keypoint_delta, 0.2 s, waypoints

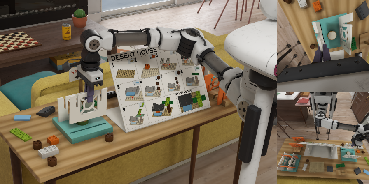R -148 779 1476, -5 100 3, -55 -5 84, 5. Camera 933, 2 45 89, 100 -4 0

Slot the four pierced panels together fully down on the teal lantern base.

R500519502497499505502499497
